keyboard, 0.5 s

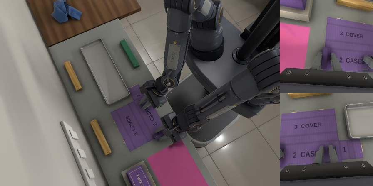R 14 1004 326, -46 86 -23, -45 0 89, 14. L 84 999 193, -50 86 -13, -45 -13 88, 25. Base. Camera 1021, 0 93 36, 100 0 0

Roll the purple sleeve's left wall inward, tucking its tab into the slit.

L> a3 r1 w4 k5 l3 x1
